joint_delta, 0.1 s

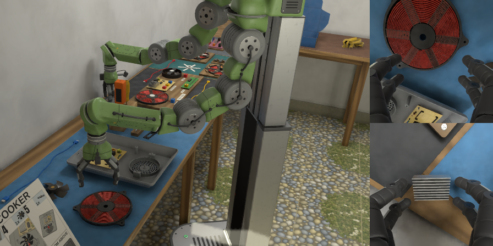R joints 41 28 29 29 147 104 4, 490 -556 34, 0 0 -100, -21 98 0, 72, tips 18 -44 146, 18 44 147, -18 44 147, -18 -43 147. L joints 6 5 45 55 131 131 -54, 551 250 95, 0 1 -100, 100 0 0, 94, tips 19 55 147, 18 -54 147, -18 -55 147, -18 55 147. Torso joints 768. Base. Camera 519 1435 925, -19 -87 -46, -98 18 6

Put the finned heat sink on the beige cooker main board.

R500509474499515468514501t500500500i500500500m500500500r500500500 L500499501501500501499501t500499500i500500500m500500500r500500500 B500500500
